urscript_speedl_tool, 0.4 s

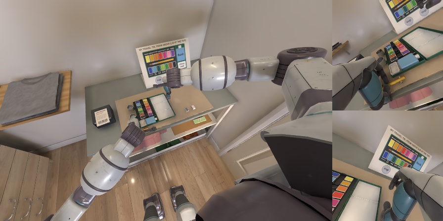R 7 621 563, 1 100 0, -13 0 99, 26, tips 24 26 133, 25 90 135, 9 55 92. L -181 724 315, 0 100 0, 48 0 -88, 0, tips 24 -45 134, 28 -69 137, 9 -54 93. Camera 733, 0 83 55, 100 0 0

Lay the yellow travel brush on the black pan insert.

speedl(in_tool([0.000, 0.000, 0.000, 0.00, 0.00, 0.00]), a=5) # right
rq_move(199) # right
set_thumb([0.000, 0.000, 0.000]) # right
set_index([0.000, 0.000, 0.000]) # right
set_middle([0.000, 0.000, 0.000]) # right
speedl(in_tool([0.000, 0.000, -0.013, 0.00, 0.00, 0.00]), a=5) # left
rq_move(255) # left
set_thumb([0.000, 0.002, -0.004]) # left
set_index([-0.001, 0.001, -0.004]) # left
set_middle([0.000, 0.003, -0.012]) # left
